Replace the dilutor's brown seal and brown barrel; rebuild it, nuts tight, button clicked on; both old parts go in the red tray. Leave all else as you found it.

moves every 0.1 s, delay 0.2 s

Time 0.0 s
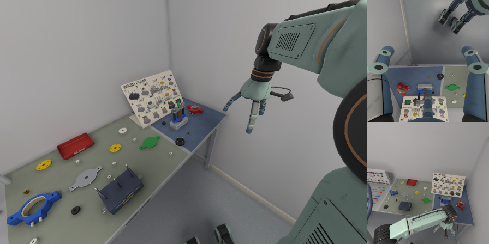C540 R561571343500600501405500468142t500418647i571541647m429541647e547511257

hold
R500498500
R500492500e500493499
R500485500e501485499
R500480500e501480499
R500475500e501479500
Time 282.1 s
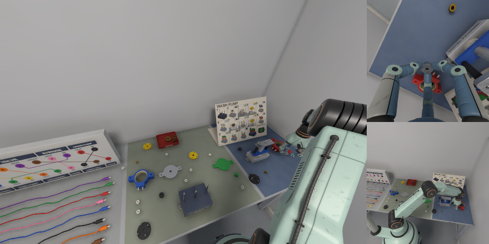C540 R652646357500600500445500583020t500480646i515509646m486508646e597546303

R482476512500451501500t500509496
R481477513500450501500
R479480514500451500500
R478482515500452500500
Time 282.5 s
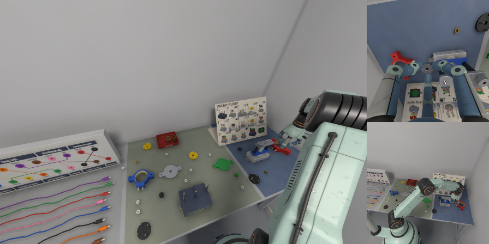C540 R643634363500600500401500514020t500480646i515509646m486508647e589541302

R478487514500455501500
R480493513500460501500
R486502509500471500500
R493509504500484500500
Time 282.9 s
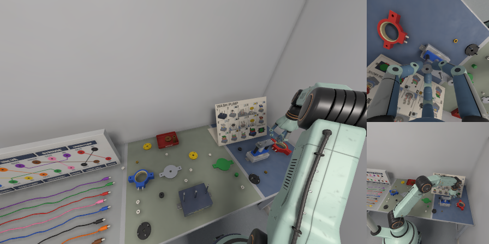C540 R634628369500600500414500449020t500480646i515509646m486508647e584539303

R499508501500493501500t500507497i493495497m508493496
R500503500t500506497i495495497m506494496
R500500500500500500500
hold
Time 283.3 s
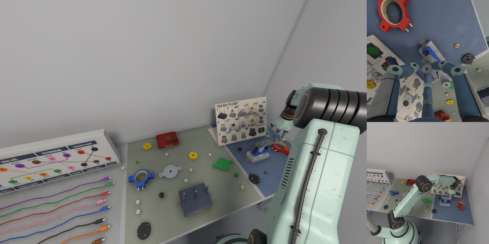C540 R632630370500600499423499437020t500480646i515509646m486508647e584539304

Ri495496497m506495497
R501501500
R501502500
R500503500
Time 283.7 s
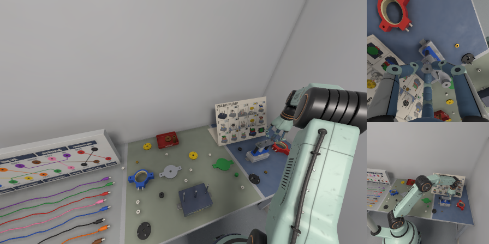C540 R632630370500600499423500437020t500480646i515508646m486507646e584539304

R499504500
R500505500
R500505500
R500504500
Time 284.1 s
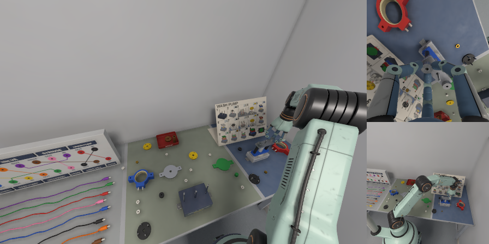C540 R632632370500600499423500437020t500480646i515508646m485508647e584540305

R500504500
hold
R500500500t500508497i494495497m507494496
Ri493495497m508493496
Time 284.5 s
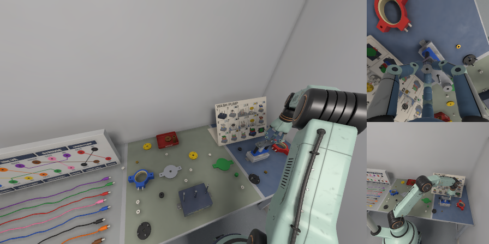C540 R632633370500600500423500437020t500480646i515509646m486508646e584540305

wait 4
R501500500500523500500t500507498i495496498m506495497
R501500500500546499500t500508497i494495497m506494496
R501500500500554499500m507493496
R501500500500556499500t500509496i492494495m509492494
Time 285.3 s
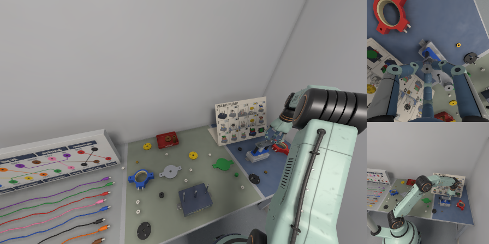C540 R632633370500600500415500448020t500480646i515508646m486508647e584540305

R501501499500556500500t500510496i491493495m510491494
R500500499500556500500m511490494
R500500499500556500500i491493495
R500500499499555500500
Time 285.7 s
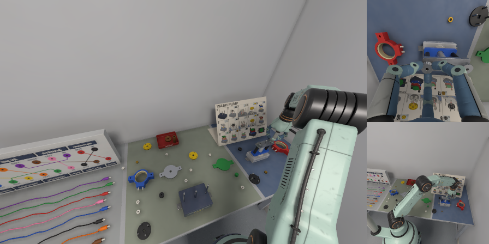C540 R632633370500600500407500537020t500481646i515509646m485508647e584540305

R500500498499555500500
R500501498500556499500
R499500498500556499500
R499500498500555500500
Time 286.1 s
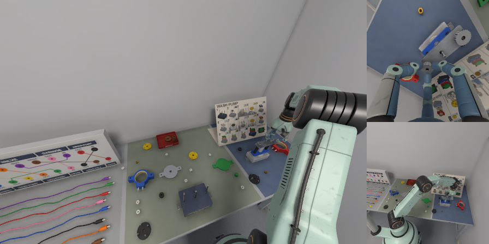C540 R632633370500600500465500594020t500481646i514509646m485508647e584540305

R499501498500556500500
R499500498500555500500
R498500499500556500500
R498501499500557500500
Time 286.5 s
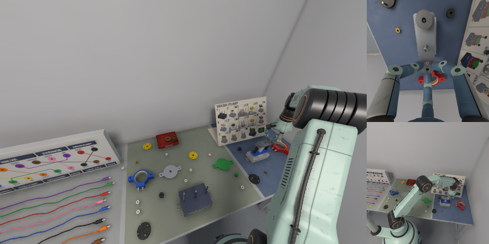C540 R633634370501600500545500589020t500481646i514509646m485508647e584540305

R498500499500555500500
R498500499500555500500
R498501500500556500500
R498501500500555500500
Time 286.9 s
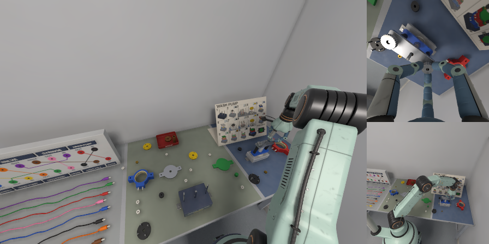C540 R633634370501600500596499526020t500481646i515509646m485508647e584540305

R498500500500555500500
R498500500500556500500
R498501501500555499500
R498500501500555499500
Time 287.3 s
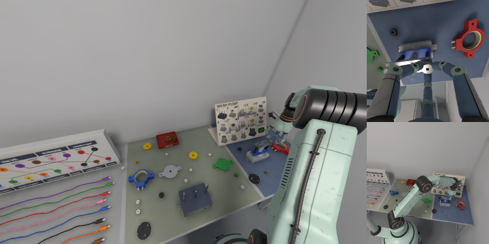C540 R633634370500600499584499446019t500481646i515509646m486508647e584541305

R499500501500556499500
R499501501501555500500
R499501501501556499500
R500500501500552499500
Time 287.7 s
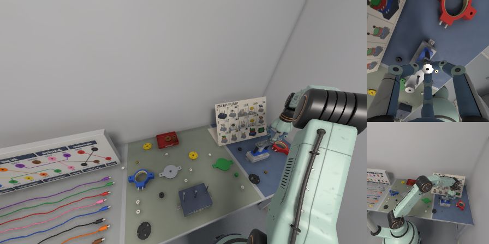C540 R632634370500600499517499401019t500481646i515509646m486508647e584540305

R500500501500532500500
R500501501500511500500
hold
hold
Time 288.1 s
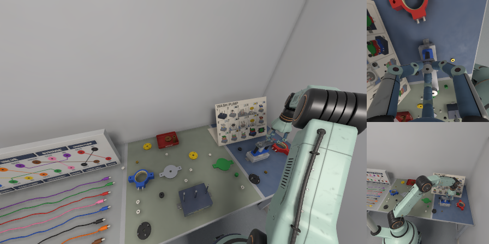C540 R632634370500600500460500408019t500481646i515509646m486508647e584540305

Rt500507497i493494497m508492495
R500500501500495500500t500502499i498498499m503497499
R500499501500476500500t500499500i501501500m499501500
R500498500500456501500t500497500i503501500m497502500
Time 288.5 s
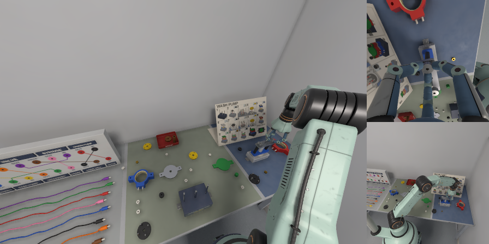C540 R632634370500600500461500408020t500481646i516509646m486508647e584540305

R500497500500447501500t500496500i503501500m497502500
R501497500500444500500
R500499500500444500500t500500499i501500499
R500500500500444501500t500501500i501500500m497502500
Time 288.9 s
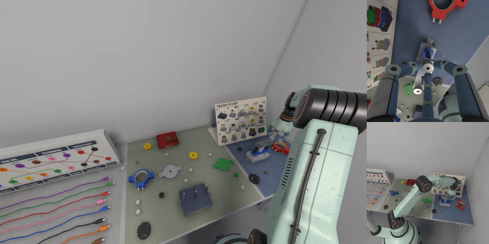C540 R632633370500600500522500403027t500477646i518511647m483510647e584540305

R500500500500445501500m497501499
R500500500500445501500
R500500500500444501500t500499500
R500500500500443501500
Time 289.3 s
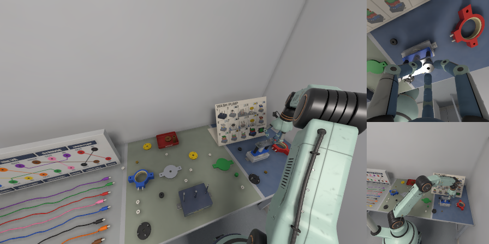C540 R632633370500600500587500451029t500478646i519511647m481511647e584540305

R500500500500444500500
R500500500500444500500
R500500500500444501500
R500500500500444501500
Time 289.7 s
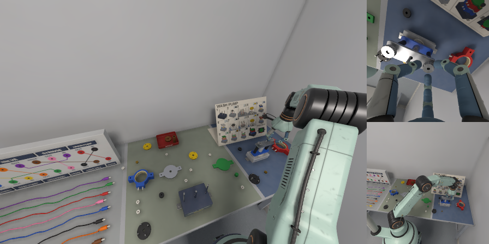C540 R632632370501600500591500542030t500477646i520511647m480511646e584540305

R500500500500444501500
R500500500500445500500
R500500500500444500500
R500500500500444501500
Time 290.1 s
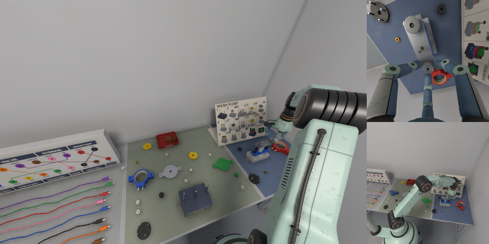C540 R632632370500600500539500592030t500477646i520511647m480511646e584540305

R500500500500443501500
R500500500500444500500
R500500500500445500500
R500500500500445500500
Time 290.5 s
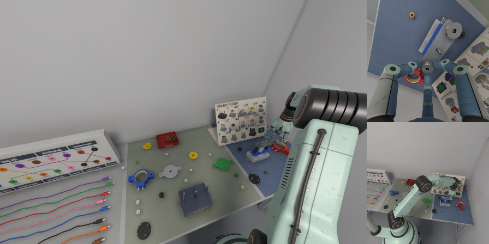C540 R632633370500600500448500585030t500477646i520511647m480511646e584540305

R500500500500444501500
R500500500500444501500
R500501500500445500500
R500502500500444500500
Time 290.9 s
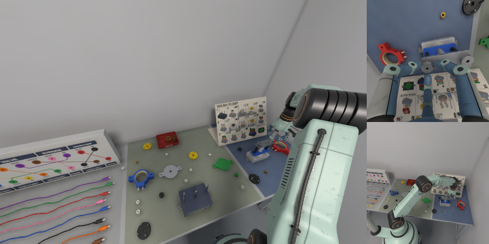C540 R632632370500600500404500529030t500477646i520511647m480511646e584540305

R500502500500445500500
R500503500500448500500
R500502500500467500500
hold
